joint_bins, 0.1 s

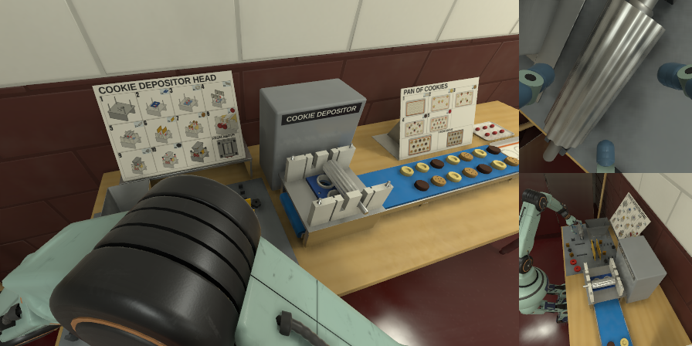R joints -61 37 93 -50 44 -84, 346 475 843, 44 -1 -90, -90 -1 -44, 92, tips 0 -54 146, 47 27 147, -47 27 147. Torso joints 185. Base. Camera 56 186 1437, 68 -21 -70, -29 -96 0

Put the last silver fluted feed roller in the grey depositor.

130 131 127 126 126 129 165 128 128 128 128 128 128 128 128 128 128 128 128 128
